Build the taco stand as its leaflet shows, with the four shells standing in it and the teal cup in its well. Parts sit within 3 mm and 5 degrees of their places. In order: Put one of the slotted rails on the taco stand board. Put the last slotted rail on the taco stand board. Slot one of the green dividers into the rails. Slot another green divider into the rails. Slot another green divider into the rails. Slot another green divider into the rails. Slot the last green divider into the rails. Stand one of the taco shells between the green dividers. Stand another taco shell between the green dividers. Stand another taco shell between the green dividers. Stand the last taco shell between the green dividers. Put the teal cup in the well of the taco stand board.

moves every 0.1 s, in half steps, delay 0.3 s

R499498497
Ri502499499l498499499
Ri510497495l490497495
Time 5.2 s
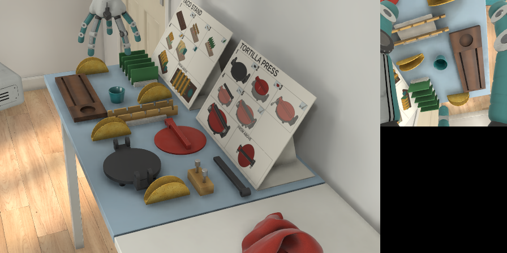C531 R444661637500600500432500573158t500410647i585472647m553573647r447573647l415472647e386541577

R500498496i519494489l481494489
Ri518494489l482494489
Ri516495489l484495489
Ri512496490l488496490
hold
Ri505499496l495499496
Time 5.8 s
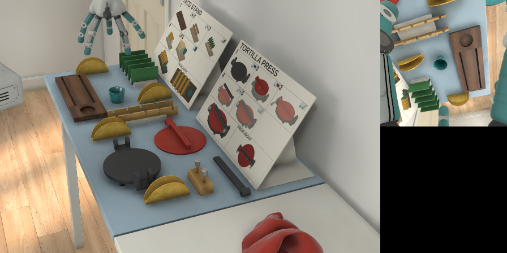C531 R444661637500600500432500573158t500410647i602467637m553573647r447573647l398467637e386541577

Rt500496498i502500499m499499500r501499500l498500499
Rt500502499m497496501r503496501
Rt500507502m491487504r509487504
Rt500524507m491487504r509487504
Rt500524507m491487504r509487504
Rt500524505m491487503r509487503
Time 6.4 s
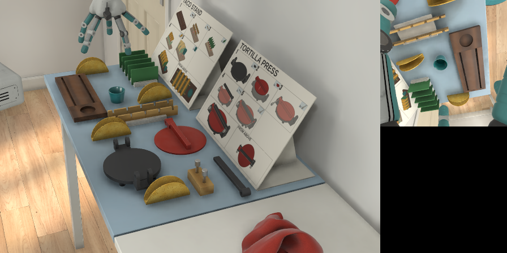C531 R444661637500600500432500573158t500408646i613464629m552571647r448571647l387464629e386541577

Rt500525502m491487502r509487502
Rt500525500m491487501r509487501
Rt500524498m491487500r509487500
Rt500523496m491488499r509488499
Rt500519495m491488499r509488499
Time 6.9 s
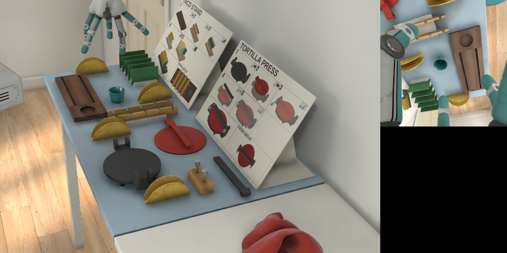C531 R444661637500600500432500573110t500441653i612464630m539553652r461553652l388464630e386541577

Rt500514495m491488498r509488498
Rm491488497r509488497
Rm491488496r509488496
Rm492489497r508489497
Rm493491497r507491497
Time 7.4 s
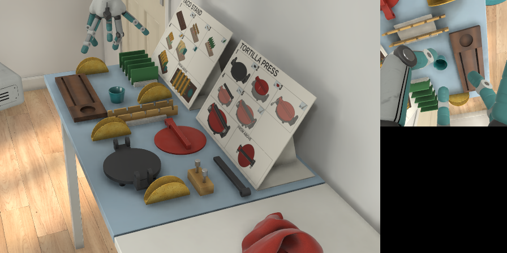C531 R444661637500600500432500573058t500475648i612464630m526535652r474535652l388464630e386541577

R498496495
hold
hold
Rm499499500r501499500
hold
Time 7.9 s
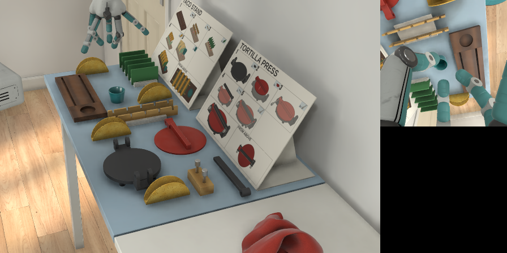C531 R444661637500600500432500573032t500477647i612464630m515520647r485520647l388464630e386540577

R500498496 B500501500
B502509500
B504522500
B507537500
B509548500
B510556500
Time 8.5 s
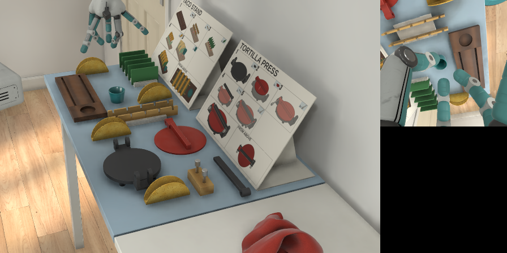C531 R443661638500600500432500573029t500478647i612464630m513518647r487518647l388464630e385540578

B510558500
B510556500
B509549500
B508539500
B505526500
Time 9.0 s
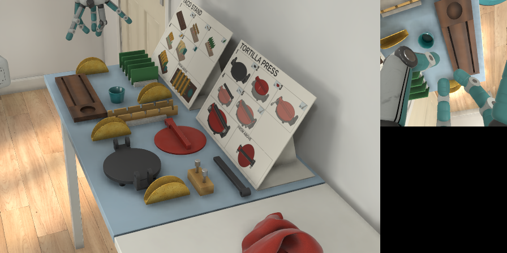C531 R427661663500600500432500573029t500478647i612464630m513518647r487518647l388464630e371540600

B502512500
hold
hold
hold
hold
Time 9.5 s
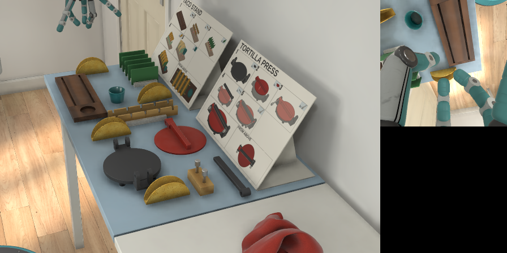C531 R419661676500600500432500573029t500478647i612464630m513518647r487518647l388464630e361540616

hold
hold
hold
hold
R511510490500514500500t500499500i500499499m501501500r499501500l500499499
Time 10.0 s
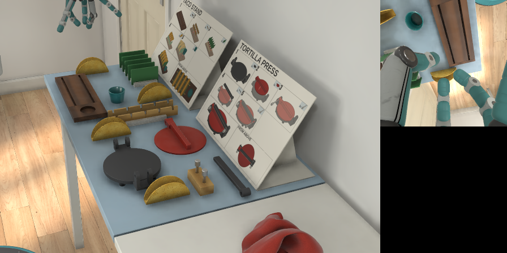C531 R419661676500600500432500573029t500478647i612464630m513518647r487518647l388464630e361540616

R521524483500530500500
R530532477500546500500
R534538474502560501500
R535540472503572499500i501500500l499500500
R536540470501578498500i500500501l500500501
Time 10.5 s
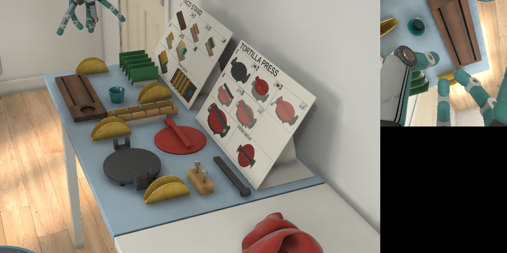C531 R422665674500600500444500583030t500477647i612463629m514519647r486519647l388463629e363541617

R535536472500580500500i500500501l500500501
R531534475500582500500
R529534476501582498500
R529532476501582498500i501500499l499500499
R528532478500582500500
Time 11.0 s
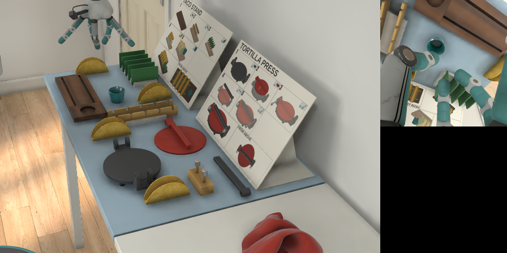C531 R432676667500600501511499599031t500477647i613463629m514519647r486519647l387463629e372545619

R528532478500580500500
R527530479501580498500
R528530478501582498500
R528530478501582498500
R528530478501582498500
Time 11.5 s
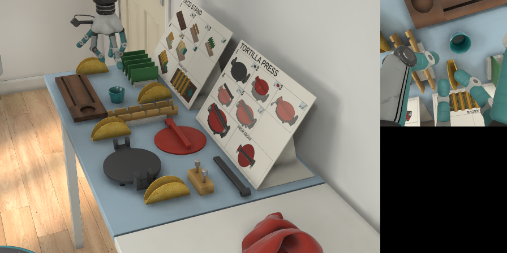C531 R440685662500600500577499563031t500477647i612464630m514519647r486519647l388464630e380549621

R527532479501582498500
R528532478500582500500
R530534477498580499500
R530536477499580497500
R531540475501582498500
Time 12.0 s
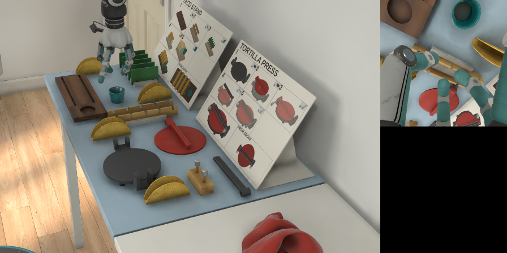C531 R448694656501600500600499490031t500477647i612464630m514519647r486519647l388464630e387554622

R531542475501580498500
R531542475498572499500
R528540478498562499500
R521536483501546498500
R513528491501530498500
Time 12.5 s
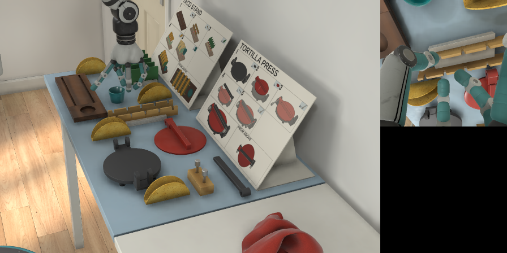C531 R457705650501600498565498424031t500477647i612464630m514519647r486519647l388464630e397563622

R504514495500514500500
hold
hold
hold
hold
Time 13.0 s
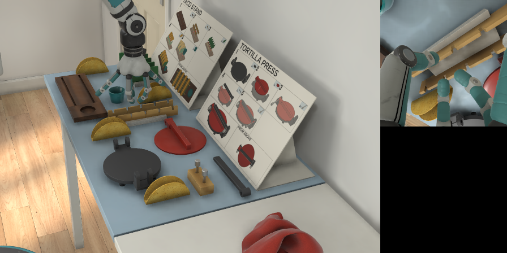C531 R461713647500600497539497408031t500477647i612464630m514519647r486519647l388464630e404570623

hold
R498498499
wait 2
R497516501501500498500t500504500i501500499m498497500r502497500l499500499
R495532502t500505500m497496500r503496500
R496538500t500505500m497496500r503496500
R498534499t500505500m497496500r503496500
R498524499t500505500m497496500r503496500
R498516499t500505500m497496500r503496500
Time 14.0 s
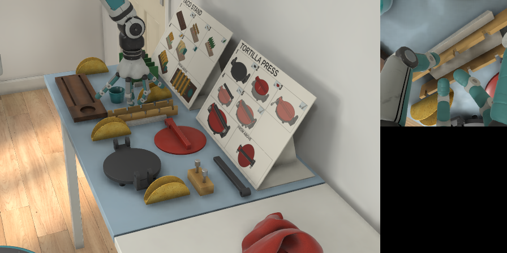C531 R461716647501600498539497408026t500479647i611464631m513517647r487517647l389464631e405572624

Rt500506500m497495500r503495500
Rt500506500m497495500r503495500
Rt500506500m496495500r504495500
Rt500506499m496495499r504495499
Rt500505497m496496497r504496497
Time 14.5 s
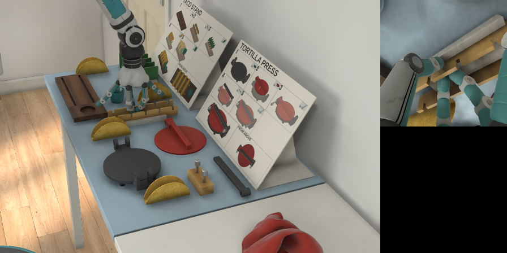C531 R460723648501600498539497408012t500487647i610464632m509512647r491512647l390464632e408576625

Rt500514490i499500500m492489491r508489491l501500500
R499496497t500522483i497501503m487482485r513482485l503501503
R499478497t500525481i494502505m486481483r514481483l506502505
R498456499t500524482i495502504l505502504
R494428504t500523483i495502504m487481484r513481484l505502504
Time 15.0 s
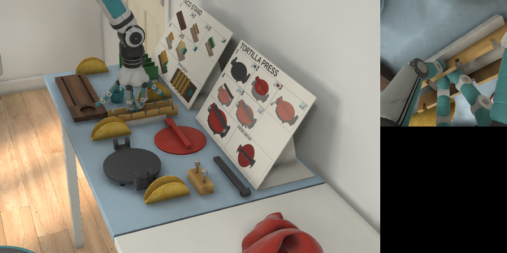C531 R460723648501600498539497408004t500491647i610464632m507509647r493509647l390464632e407576625

R485408509i495502504r513482485l505502504
R467402520500496500500i495501503l505501503
R445412534499486502500i497500502l503501502
R426440546498460504500
R417468552498434505500i498501501l503501502
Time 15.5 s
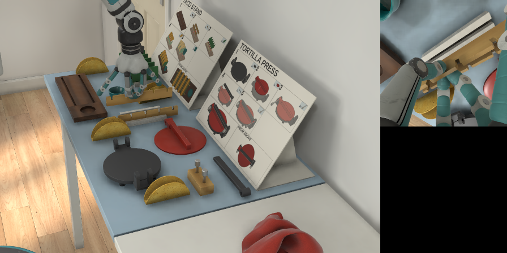C531 R459708649502600498539497408002t500492646i602467638m506508646r494508646l398467638e401566622

R420486551496422505500i499501500
R427496548496418505500
R429502545496418505500i497501501
R433506542497420503500i494502503
R435520541495420502500
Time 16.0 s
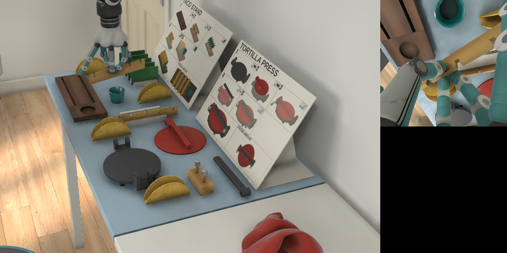C531 R440694661501600496575497434002t500492646i597468641m506508646r494508646l403469642e385554625

R439534538495422502500i494502503
R452552529497430501500
R468560518498440499500
R483554508498458499500
R493540501500474500500
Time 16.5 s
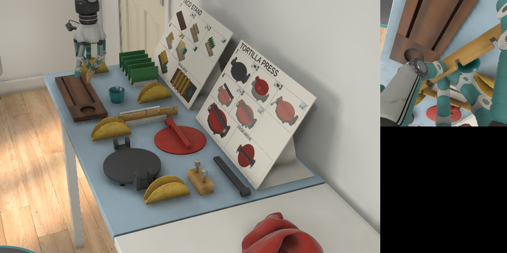C531 R422699673503600492600497505002t500492646i592470644m506508646r494508646l404469642e378555634

R499520497
R500504496500498500500
hold
hold
R501498498
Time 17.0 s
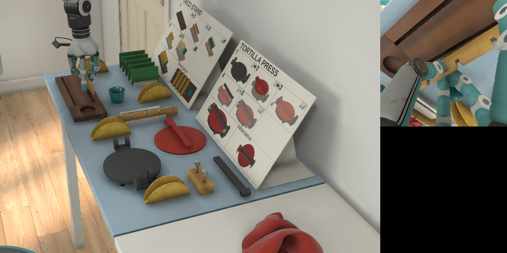C531 R418712676506599492592497539002t500492646i590471645m506508646r494508646l404469642e380561642

Rr512481484
hold
R502498496
hold
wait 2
R501510498502500501500
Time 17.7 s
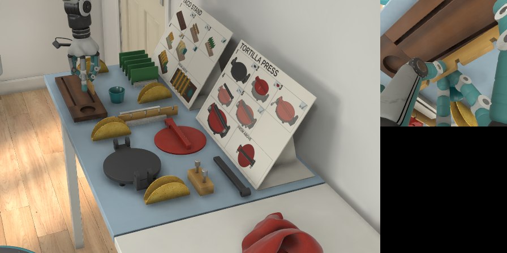C531 R418712676506599491592497539002t500492646i590471645m506508646r494508646l404469642e380561642

R498520499504498500500
R497518501
R498510504500500500500
R498506510
R497504516
R498502519
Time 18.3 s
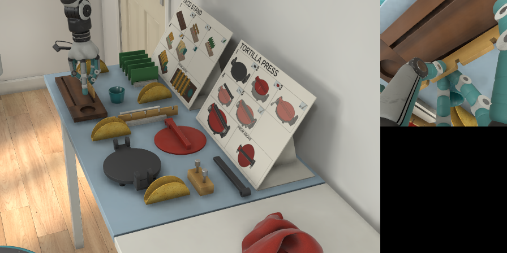C531 R418715676506600493592497540002t500492646i590471645m506508646r494508646l404469642e382563643

R498504519
R495508511
R493512506
R496514500505500502500
R497514497509500504500
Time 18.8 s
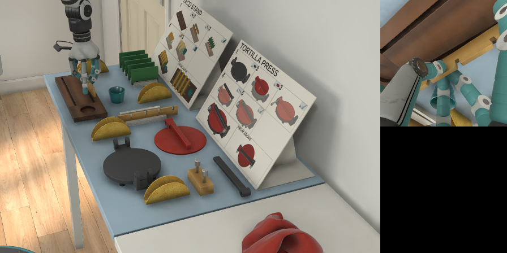C531 R417717681506600492592497540002t500492646i590471645m506508646r494508646l404469642e382566646

R499512493513500506500
R501510492515500505500
hold
R502500496504500502500
hold
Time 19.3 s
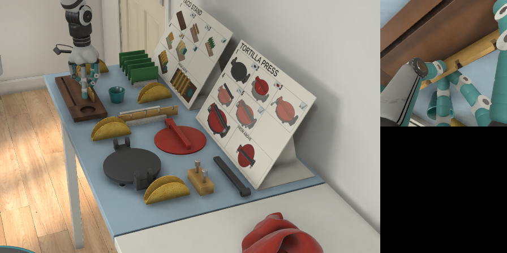C531 R416721682504600498592497539002t500492646i590471645m506508646r494508646l404469642e384567646

hold
Rt500518488m491485489r509485489
R499496497t500506497m497495497r503495497
Rt500499500m500501500r500501500
R499496497
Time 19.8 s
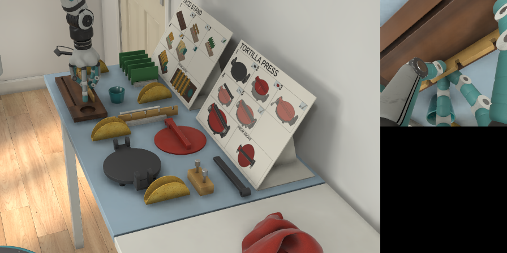C531 R416722681502600503592497539002t500492646i590471645m506508646r494508646l404469642e385568645

Rt500500499m500500499r500500499
Rt500500499m500500499r500500499
Rt500498499m501502499r498502499
Rt500493500i508497496m503505500r496505500l495498496
Rt500488499i515495491m505507500r495507500l491497494
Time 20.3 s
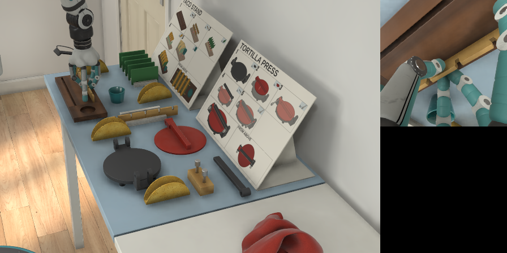C531 R416721681502600503592497539007t500490647i590471645m507510647r493510647l404469642e385567645

Rt500491500i516495490l487496490
Ri513496491
R500498496t500499501i510497492l492497493
Ri507498494l495498495
R499498497l496499497
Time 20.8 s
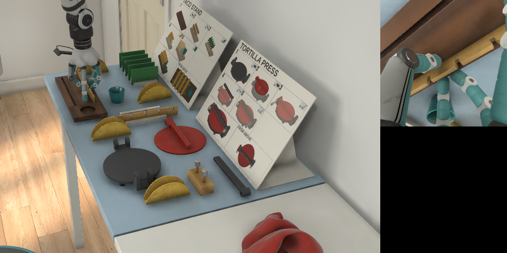C531 R416721681502600503592497539023t500480646i602467638m511515646r489515646l396466637e385567645

Ri503499498l498499498
hold
R499488497t500498500m502502500r499502500
R500468496
R514454484500506500500i501499499
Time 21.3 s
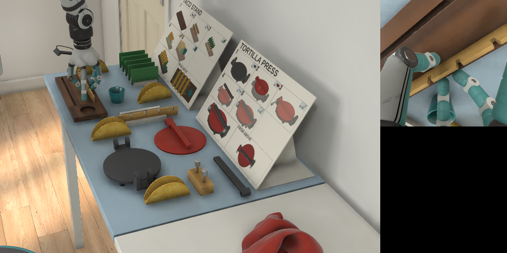C531 R416721681502600503592497539026t500479647i612464630m512517646r487517646l388464630e385567645

R534450465500516500500i502499498
R555458446500536500500
R574474430500560500500i501500499
R579488424500574500500
R574494428498578499500
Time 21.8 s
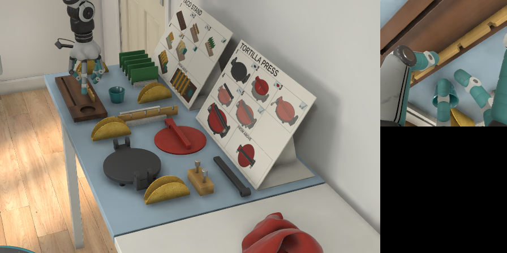C531 R419713678502600503594497534031t500477647i612464630m514519646r487519646l388463629e383561640

R568496432498580499500
R566498433497580501500
R567500434500580500500
R569502430500580500500
R568502432498574499500
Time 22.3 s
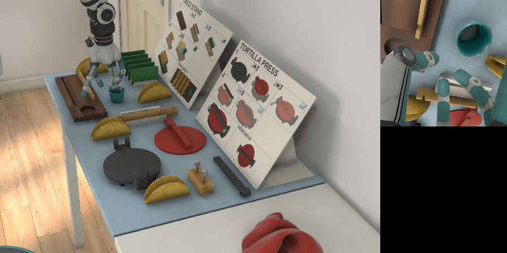C531 R439709659503600500595497468031t500477647i613463629m514519646r486519646l388463629e392561628

R566504438498562499500
R554508450500546500500
R534514463500528500500
R518512480498514499500
hold
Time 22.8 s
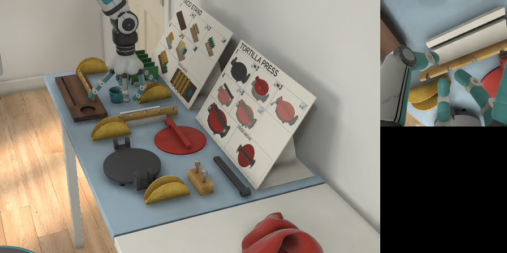C531 R458710642502600498552498414031t500477647i613463629m514519646r486519646l388463629e401565619

R500500500
R498498499501500498500
R498498499
hold
R498508499t500503500m498498500r502498500
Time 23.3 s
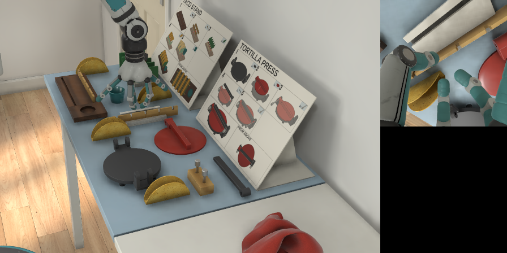C531 R463713636501600497539497408031t500477647i613463629m514519646r486519646l388463629e405568617

R498524499t500505500m497496500r503496500
R498534499t500505500
R498536499t500505500m497496500r503496500
R498530499t500505500m497496500r503496500
R498520499t500505500m497496500r503496500
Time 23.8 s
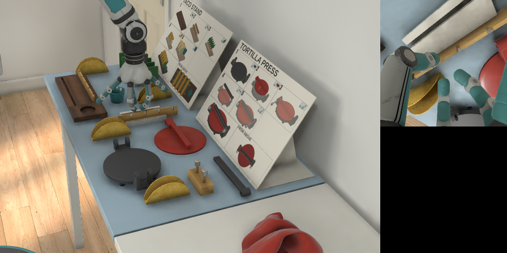C531 R463715636501600498539497408027t500479647i613463629m513518647r488517646l388463629e406570617

R498510499t500505500m497496500r503496500
Rt500505500m497496500r503496500
Rt500505500m497496500r503496500
Rt500505500m497495500r503495500
Rt500502500m496495500r503495500
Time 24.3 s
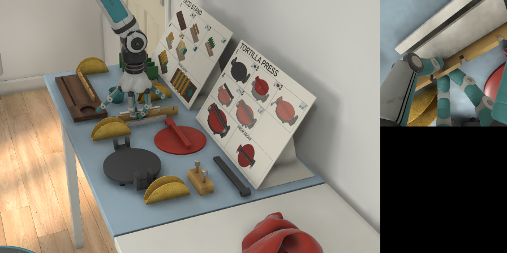C531 R463723637501600498539497408013t500486647i613463629m509512647r492512647l388463629e409575619

Rt500505497i499500500m497496497r503496497
Rt500515490i496501504m492489491r508489491l504502504
R498488499t500524483i494502505m487483485r513483485l506502505
R498466499t500525481i494502505m486482483r514482483l506502505
R487446499499488502500t500524482i493502506m486482484r514482484l506502505
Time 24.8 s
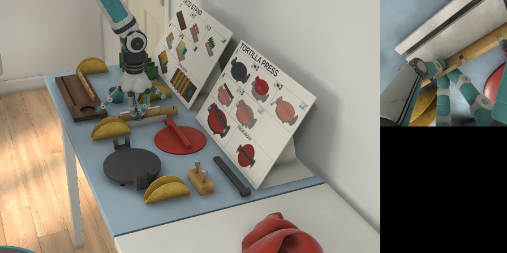C531 R463722637501600498539497408005t500490648i613464629m507509648r493508648l388463629e409575619

R471434502499468502500i495502504l506502505
R458440505498446504500i497501502m487482485l506502505
R451456506496428505500l506502504
R448472507496418505500i497501502l506502504
R449482510496416505500i496501503l505502503
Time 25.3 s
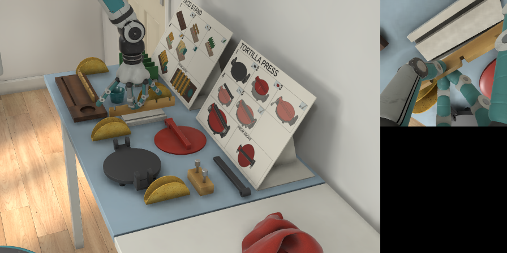C531 R461712637501600498549497413002t500492646i603467638m506508646r494508646l395466636e404567617

R449488512495416502500i496501503l506502503
R448492514495416502500
R445494515495416502500t500523483i501500499l505502503
R442496517495416502500l505502502
R428496529496430500500
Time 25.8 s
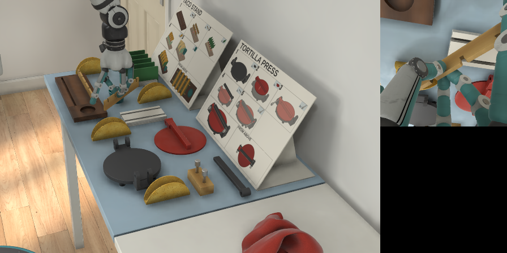C531 R447705640501600494595497470002t500492646i598468641m506508646r494508646l404469642e394558619

R407498545498454499500
R396500560500478500500
R397502572
R409508575
R422516570499500502500
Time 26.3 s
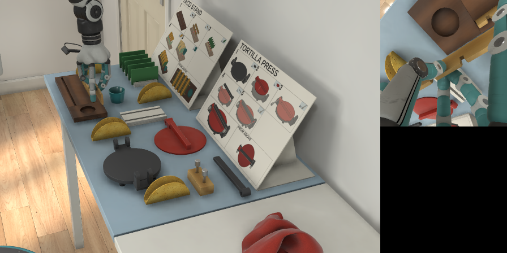C531 R428704647506599492593497536002t500492646i595469643m506508646r494508646l411471645e384553624

R445524554
R469528534502502501500
R487524514
R497510503
hold
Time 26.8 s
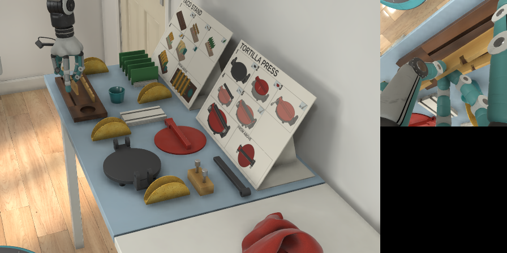C531 R405708666507599491592498540002t500492646i595469643m506508646r494508646l411471645e374554637

hold
R501510498504500502500
R501522498
R500520500
R498512504
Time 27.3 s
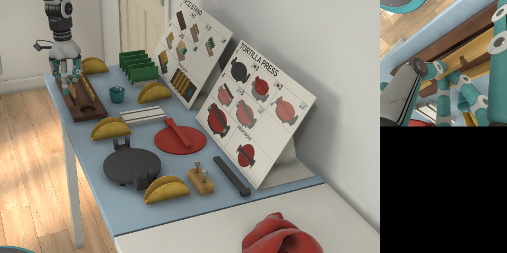C531 R404711668506599491592498539002t500492646i595469643m506508646r494508646l411471645e374556640

R498506510
R497504516
R497502521
R498504519
R495508511
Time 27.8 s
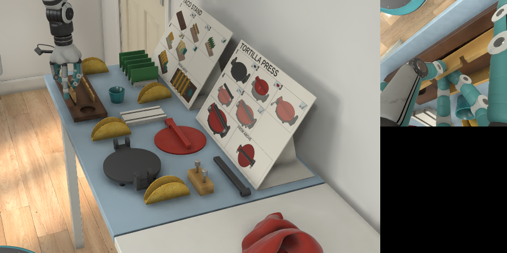C531 R403716670505600493592498539002t500492646i595469643m506508646r494508646l411471645e376559642

R492512503
R494514499505500502500
R497516497509500504500
R500514496513500506500
R501512494515500507500
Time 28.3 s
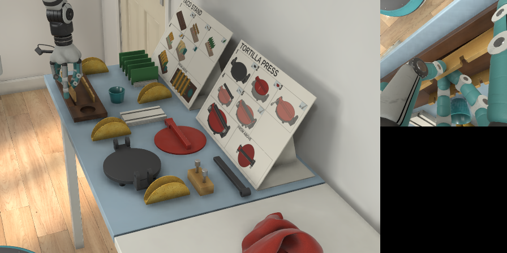C531 R402718674505600493592498539002t500492646i595469643m506508646r495508646l411471645e376562646

R502506495
R502500496504500502500
hold
Rr513481484
Rt500518488i504499498m490486489r510485489
